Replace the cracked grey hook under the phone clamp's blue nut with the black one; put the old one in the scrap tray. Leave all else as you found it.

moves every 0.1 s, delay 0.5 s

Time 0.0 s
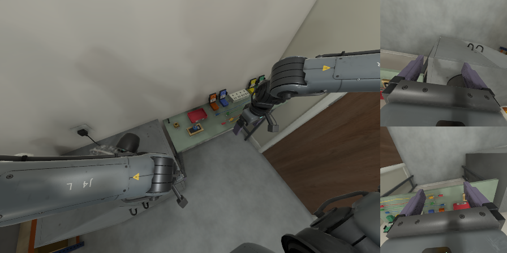C559 R561628321500600500410500456094e616525282 L481652266500600500410500456094e434527243

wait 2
R501500501500501501500
R503500502500502501500
R505499503500504502500
R506499503500505503500
R508500504500506504500e512505492
R510501505499508505500
R510501506499509506500
R510502505499510506500e518513491
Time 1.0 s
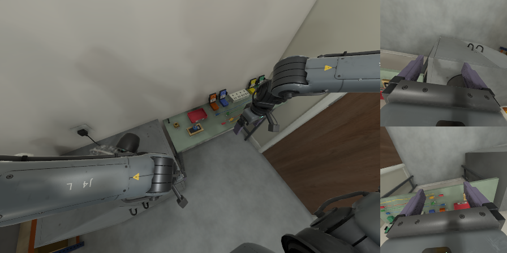C559 R562628321499600500409499458094e617525282 L481652266500600500410500456094e434527243

R510504504498510507500e518515490
R509506504497510509500e519519490
R507508504497511510500
R505509504497511510500
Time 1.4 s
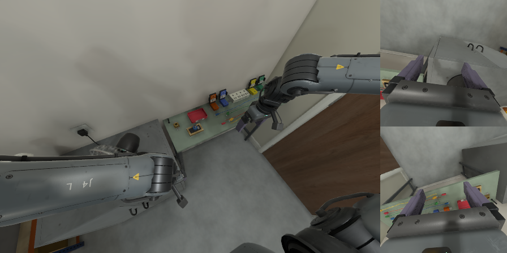C559 R566628323492600500406492468094e623528279 L481652266500600500410500456094e434527243

R501512502495511511500
R497515502494510512500e517534495
R492517501494509513500e514538497
R486518500494508513500e511540499
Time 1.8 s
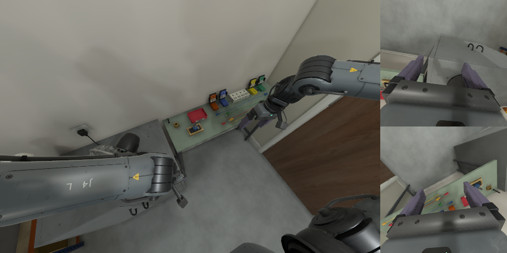C559 R570630325479598498404479483094e631536275 L481652266500600500410500456094e434527243

R480518499493507513500e507540502
R473519499492505513500e503541507
R467519498492503513500
R461517497491501513500e493539515
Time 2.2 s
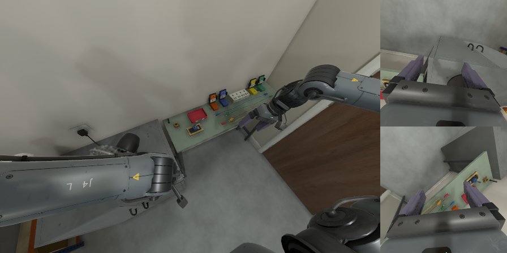C559 R570636327462592496408462501094e639549271 L481652266500600500410500456094e434527243

R457516496491499512500e487538519
R451513495492497510500e481534523
R448511492492495509500e477528524
R446508491493494507500e472524528
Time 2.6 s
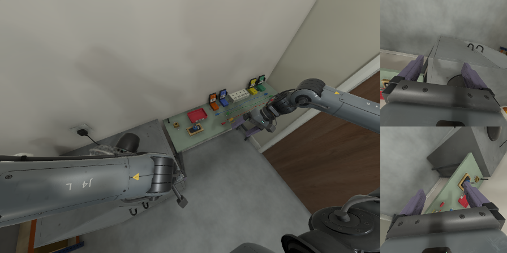C559 R560644326443582490418445515094e642567273 L481651266500600500410500456094e434527243

R446505490494492505500e468519529
R447503488495491504500e466513529
R449501487496491502500e463507530
R453500487498490500500e461501529
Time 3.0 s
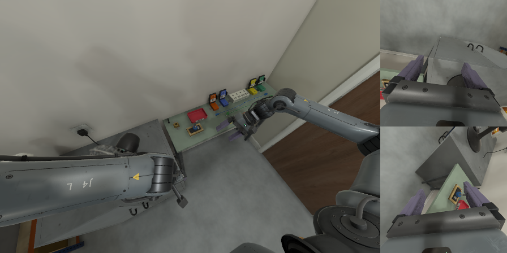C559 R539651324431569478428434521094e636584281 L481652266500600500410500456094e434527243

R457500489500489498500e459493528
R464500491501489496500e460487525
R472501494503490493500e462482521
R480502498506491491500e464478519
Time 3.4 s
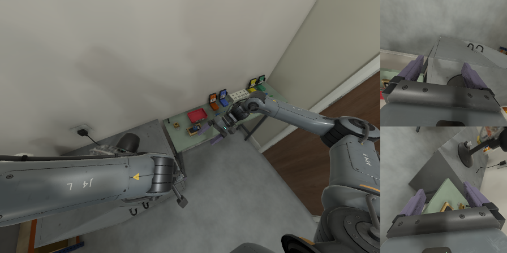C559 R516653319430561463430431518094e622592294 L481652266500600500410500456094e434527243

R488503504509492490500e468475515
R496503510511494488500e472472511
R503502515512495487500e475472508
R508501520513495487500e477471507
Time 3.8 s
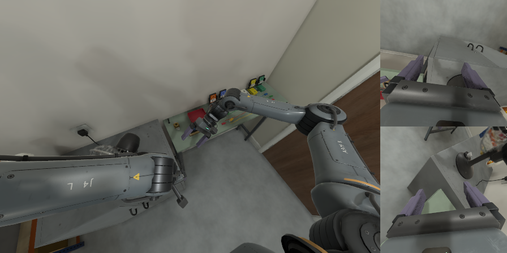C559 R498653314440564452425434506094e604590306 L481652266500600500410500456094e434527244

R512498523514496487500e481471504
R515495526514497487500e483471502
R517494527513497488500e484472500
R517492527513498489500e488475499
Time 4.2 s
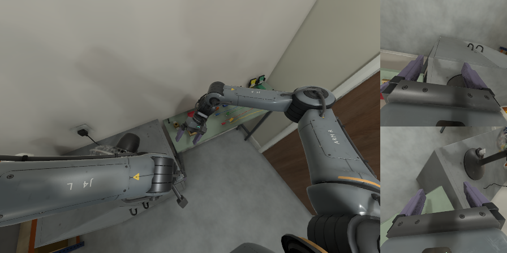C559 R494655316457579456415448489094e590579313 L481652266500600500410500456094e434527244

R517490526512499489500e489477498
R517488524511499490500e489478497
R515488522510499492500e491482497
R513489518508499493500e493484497
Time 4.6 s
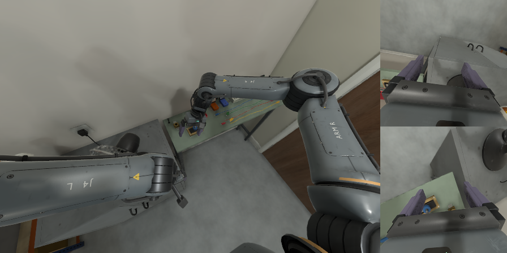C559 R499654327476593472408469475094e581567315 L481652266500600500410500456094e434527244

R511490515507500494500e494486497
R509492512506500495500
R507494508504500497500
R504496504502500498500
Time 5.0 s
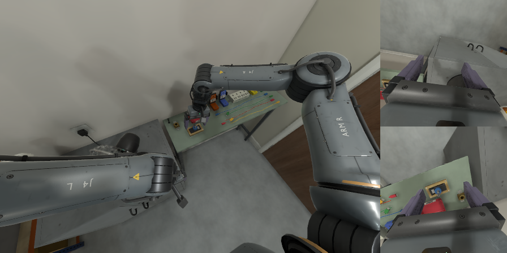C559 R507649338491599489406488469094e576556314 L481652266500600500410500456094e434527243

hold
hold
R495507504500503500460
R491516507500505500460
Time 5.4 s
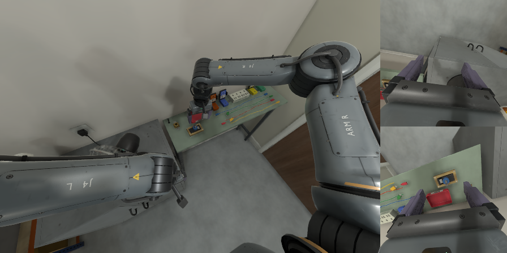C559 R511645345499600499405499468094e573550312 L481652266500600500410500456094e434527243

R489527508500506500460
R490534508500506500500e486527506
R493530505500506500500
R496520503501506501462
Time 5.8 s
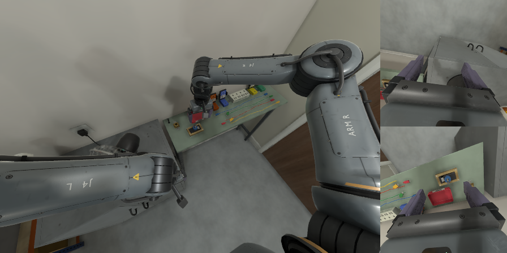C559 R512644346500600500405500469094e573549312 L481652266500600500410500456094e434527243

R498511502
R500506501500501500500
hold
R499501500
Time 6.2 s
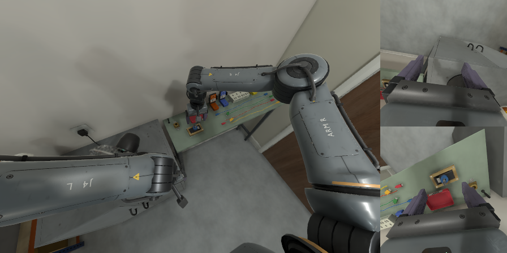C559 R507657349501600499402501478078e566558314 L481652266500600500410500456094e434527244

hold
hold
hold
R501513500500500500491
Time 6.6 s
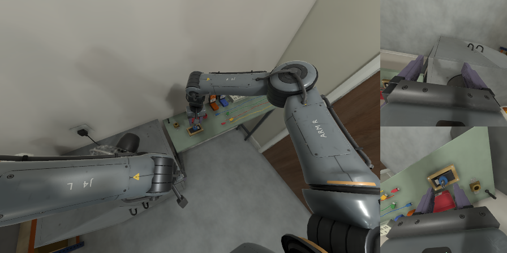C559 R507661350500600500402500482047e565562315 L481652266500600500410500456094e434527244

R502526500e500521502
R502532499e499525502
R501530500
R500522501
R500512500
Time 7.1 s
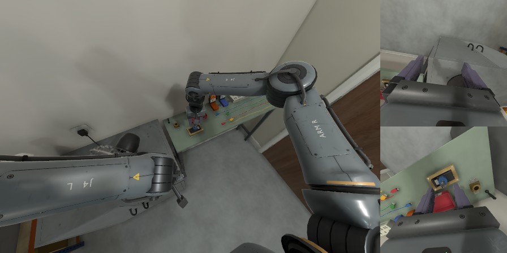C559 R506662350500600500402500482047e565562315 L481652266500600500410500456094e434527244

R500504500
hold
hold
R500500500500500500462
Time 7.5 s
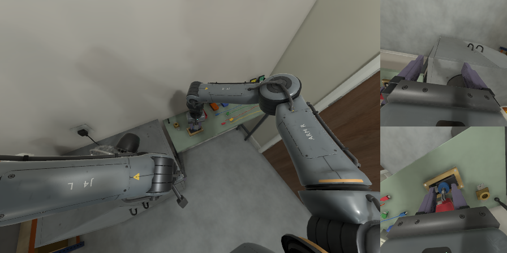C559 R507675350500600500402500482038e563572316 L481652266500600500410500456094e434527244

R500500500
hold
hold
hold
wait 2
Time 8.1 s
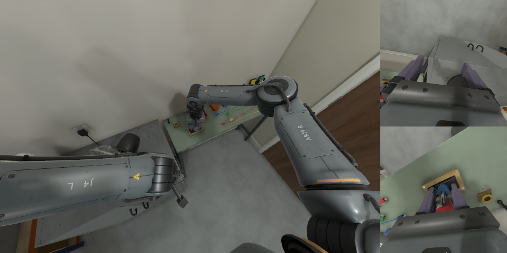C559 R507677350500600500402500482038e563574316 L481652266500600500410500456094e434527244

hold
R500500500500477500500
R500500500500454500500
R500500500500446500500
R501500500500446500500
R501500500500446500500e501498501
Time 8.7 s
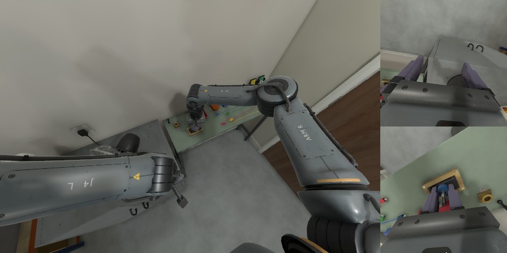C559 R507677350500600500402500482026e563574316 L481652266500600500410500456094e434527244

R501500500500446500500
R501500500500447500500e500500500
R501500501500447500500e502502501
R501500501500447500500
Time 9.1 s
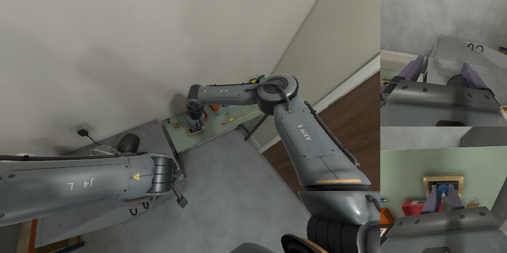C559 R507677350500600500425500434026e562571315 L481652266500600500410500456094e434527244

R501500501500447500500e499499500
R501500501501446500500e502503500
R501500501501446500500
R501500502501447500500e500499500
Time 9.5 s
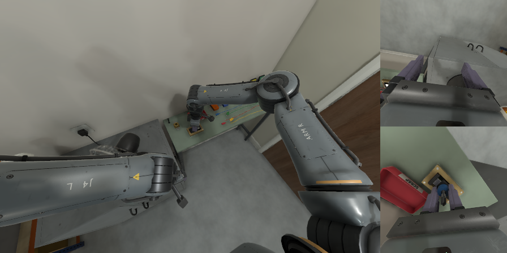C559 R507677349500600500497500400026e561569315 L481652266500600500410500456094e434527243

R501500502500447500500e500502500
R500500502500447500500e499501500
R500500502501446500500e500500500
R500500502501446501500e502500500
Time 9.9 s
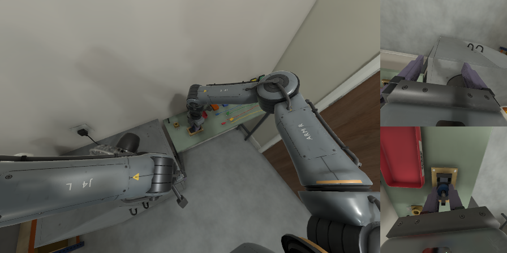C559 R507676349500600500571500430026e562569315 L481652266500600500410500456094e434527243

R499500502500447501500e500500500
R499500502500446500500e498500500
R499500502501446500500e500501500
R498500502501447501500e501501500
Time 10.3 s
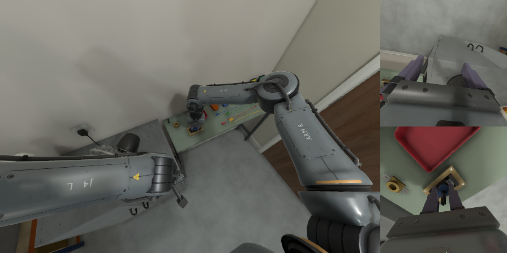C559 R507677349500600499600500503026e561569315 L481652266500600500410500456094e434527244

R498500501500447501500e500501500
R498500501500446500500e498500500
R498500501500446500500e498500500
R498500500500446501500e500499500
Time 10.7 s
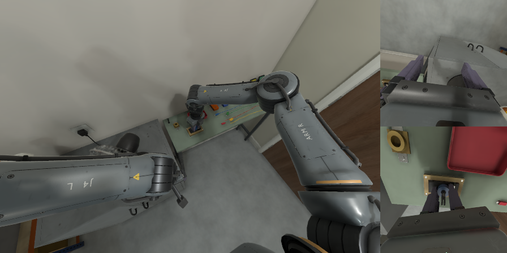C559 R507677349501600499566500575026e561569315 L481652266500600500410500456094e434527244

R498500500500446501500
R499500500500447500500
R499500500500450500513
R500500500500469500500
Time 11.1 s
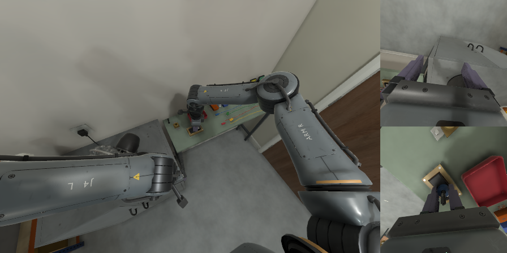C559 R507677349501600500490500600026e561570315 L481652266500600500410500456094e434527244

hold
R500500500500499500500
hold
hold
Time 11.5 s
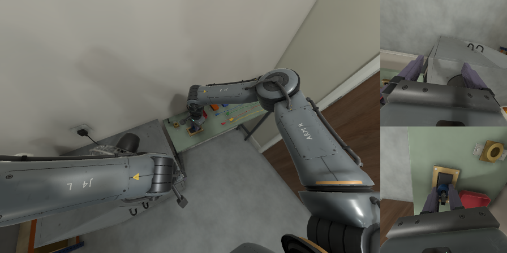C559 R507676350500600500421500561026e560567315 L481652266500600500410500456094e434527243

R500500500500504500500
R500500500500522500500
R500500499500542500500
R501500500500551500500
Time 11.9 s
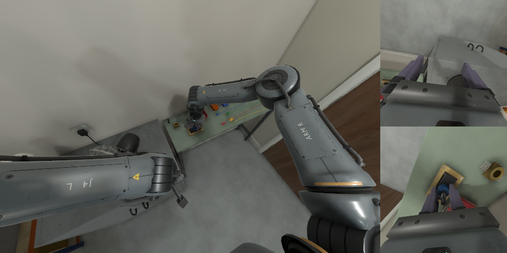C559 R507676350500600500407500537036e559565315 L481652266500600500410500456094e434527243

R500500500500553500500
R500500500500553500500
R500500500500552500500
R500500500500552500500
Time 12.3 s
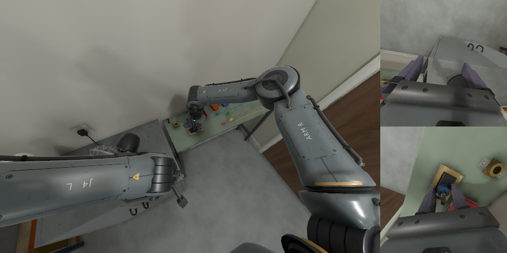C559 R507676350500600500413500550039e559566315 L481652266500600500410500456094e434527243

R500500500500553500500
R500501500500553500500
R500500500500552500500
R500500500500552500500
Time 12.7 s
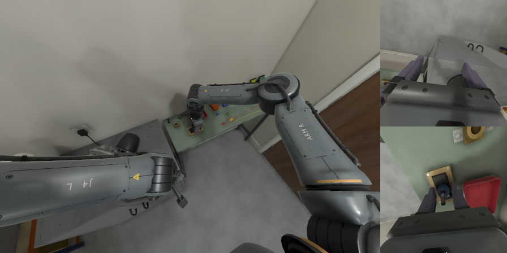C559 R507676349500600500475500597039e563572315 L481652266500600500410500456094e434527243

R500500500500553500500e501506500
R500500500500553500500e500501500
R500500501500552500500
R500500500500553500500e500499500
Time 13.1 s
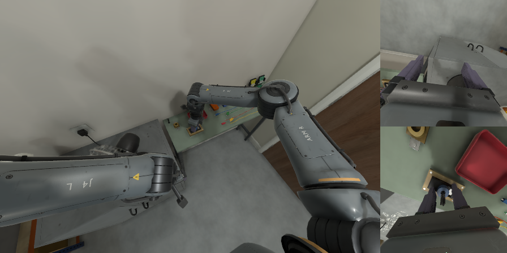C559 R507677349500600500553500585039e565577316 L481652266500600500410500456094e434527243

R500500500500553500500e498496501
R499500500500552500500e499500500
R500500500499553500500e499500500
R500500500499553500500
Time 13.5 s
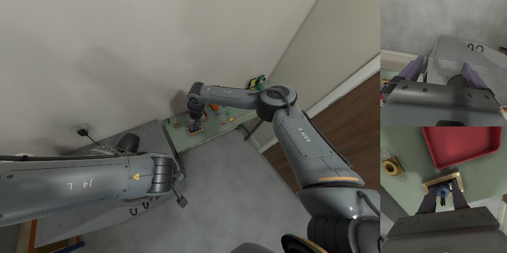C559 R507677350500600500598500521039e566580315 L481652266500600500410500456094e434527244

R500500500500552500500e500500500
R501501500500552500500e501498500
R500500500500553500500e500496500
R500500500500553500500
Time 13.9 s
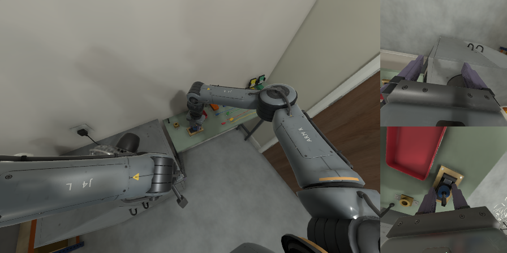C559 R507676350500600500583500444039e566580315 L481652266500600500410500456094e434527243

R499499500500553500500e498500501
R500500500500553500500
R500499500500553500500e500498500
R501501500499553500500
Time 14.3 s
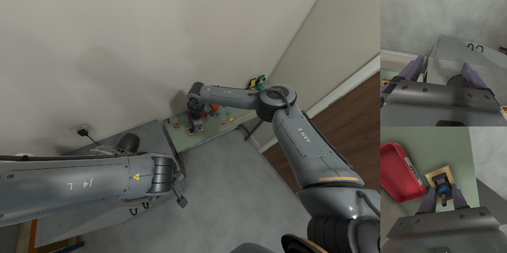C559 R507677350500600500517500402039e566581315 L481652266500600500410500456094e434527244

R499500500500549500500
R500501499500530500500
R501500500500510500500
hold
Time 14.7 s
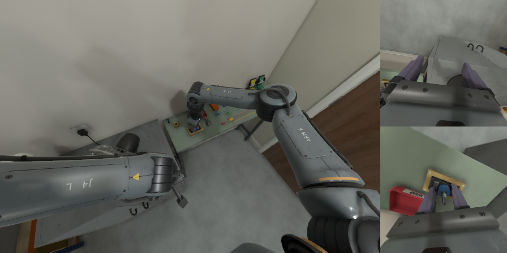C559 R507676350500600501441500420039e566581315 L481652266500600500410500456094e434527243

R500499500500500500461
R499500500
hold
hold
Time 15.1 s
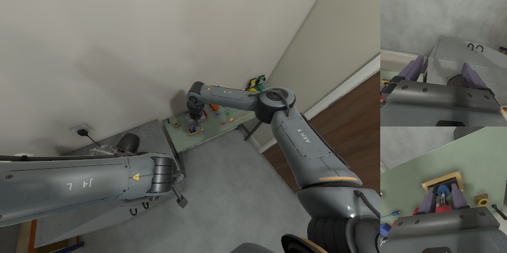C559 R507677349500600500404500473039e566583315 L481652266500600500410500456094e434527243

hold
hold
hold
hold
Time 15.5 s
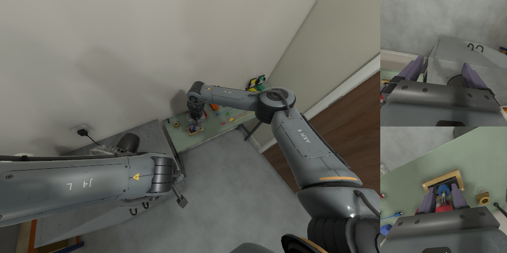C559 R507676350500600500403500475039e566583315 L481652266500600500410500456094e434527243

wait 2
R500500500500477500500e498492501
R500500500500455500500
R500500500500448500500
R500500500500448500500
R501500500500447500500e496486501
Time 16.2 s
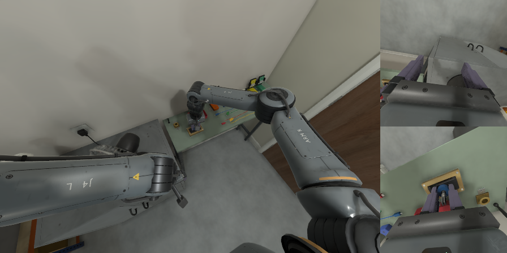C559 R507676350500600500403500474026e566583315 L481652266500600500410500456094e434527243

R501500500500447500500
R501500500500447500500
R501500500500448500500
R501500501500448500500
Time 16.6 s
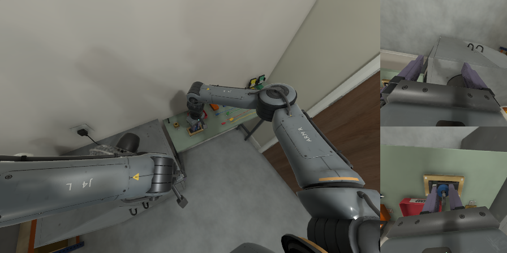C559 R507676350500600500430500429026e565579315 L481652266500600500410500456094e434527243

R501500501501447499500e493485500
R501500501501447500500e495490499
R501500501500447500500e499498500
R501500501500448500500
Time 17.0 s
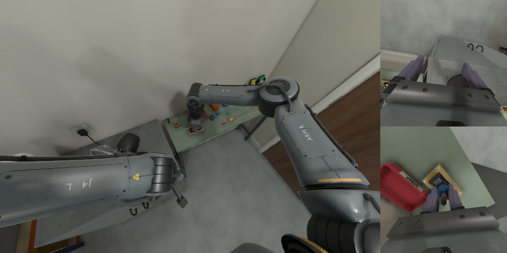C559 R507676349500600500503500400026e564574316 L481651266500600500410500456094e434527243

R500500501501448500500e500500500
R500500501501447500500e501503500
R500500502500447500500e501501501
R500500502500447500500e499500500
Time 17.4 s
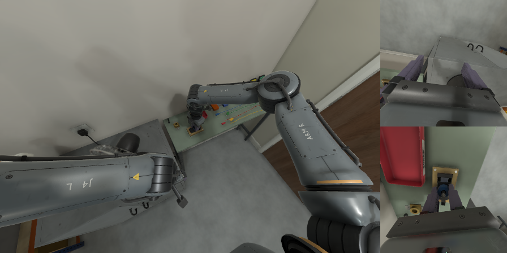C559 R507676349500600500574500433026e562569315 L481651266500600500410500456094e434527243

R500500502500447500500
R499500501501448501500e499500499
R499500501501448501500e503504500
R499500501500447501500e501502500
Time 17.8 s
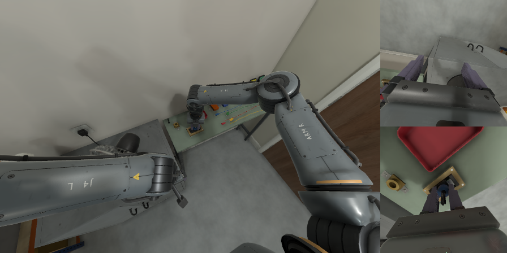C559 R507677349500600500600500507026e562570315 L481652266500600500410500456094e434527244

R499500501500447500500e499500500
R499500501501447500500e499498500
R499500501500447501500e500499500
R499500500500447500500e499499500
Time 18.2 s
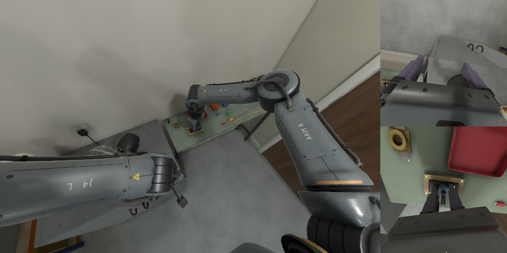C559 R507676349500600500564500577026e561568315 L481651266500600500410500456094e434527243

R499500500500447500500e499498500
R499500500500447500500
R500500500500451500513
R500500500500470500500
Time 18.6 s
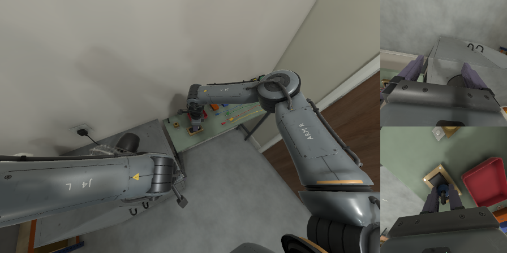C559 R507676349500600500489500599026e561569315 L481652266500600500410500456094e434527243

hold
R500500500500498500500
R500500500500504500500
R500500500500523500500
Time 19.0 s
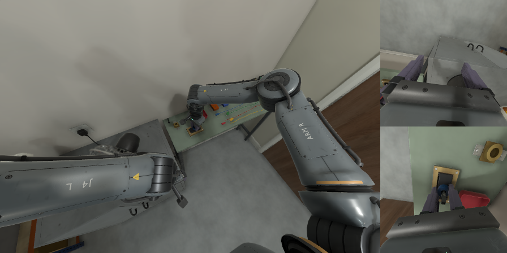C559 R507676350500600500420500560026e560567315 L481652266500600500410500456094e434527243

R501500500500542500500
R500500500500551500500
R500500500500553500500
R500500500500553500500
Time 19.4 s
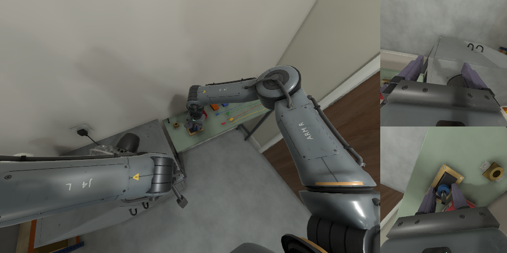C559 R507676350500600500407500536039e559565315 L481651266500600500410500456094e434527243

R500500500500552500500
R500500500500552500500
R500500500500553500500
R500501500500553500500
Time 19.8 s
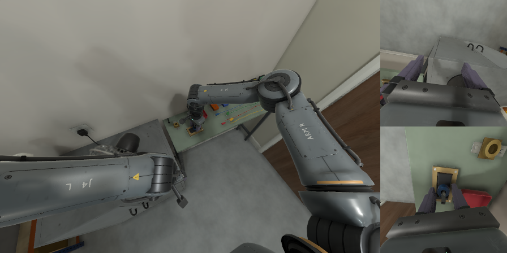C559 R507676350500600500439500579039e562569315 L481652266500600500410500456094e434527243

R500501500500553500500
R500500500500552500500
R500500500500552500500e499503501
R500500500500553500500
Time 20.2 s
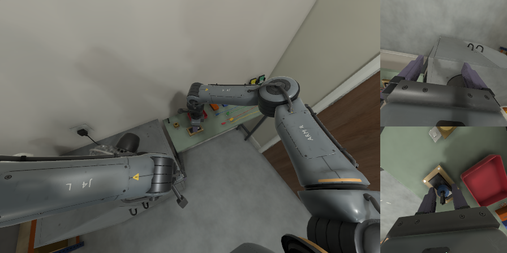C559 R507676350500600500515500599039e564575316 L481652266500600500410500456094e434527243

R499499501500553500500e499498500
R500501500500552500500
R499499500500552500500e499496500
R501500500500553500500
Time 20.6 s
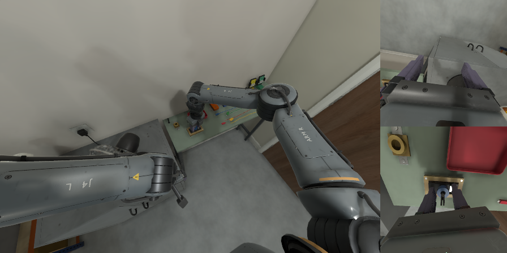C559 R507676350500600500582500558039e566580315 L481652266500600500410500456094e434527243

R500499501500553500500e500499500
R501501499499553500500
R499499500500552500500e498500501
R500501500500553499500e497498500
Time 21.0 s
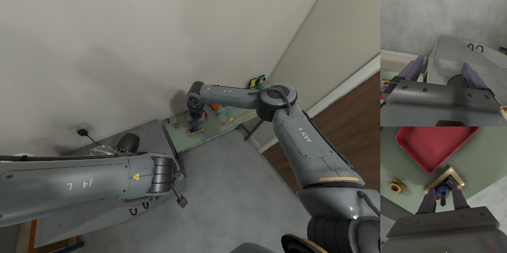C559 R507676350500600500598500481039e566580315 L481652266500600500410500456094e434527243

R500500500500553500500e498496501
R500500500500553500500
R500500500500553500500e500501500
R500501500500553500500e500501500
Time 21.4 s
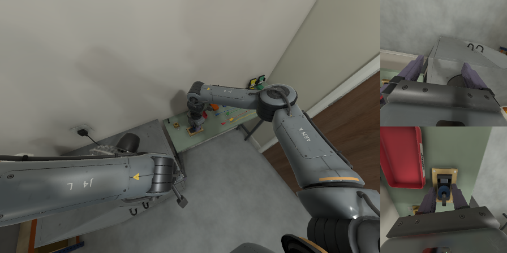C559 R507676350500600500554500416039e566581315 L481652266500600500410500456094e434527244

R500499500500552500500e499499501
R501500500500552500500e501500500
R500500500500549500500e500500500
R500501500500531500500
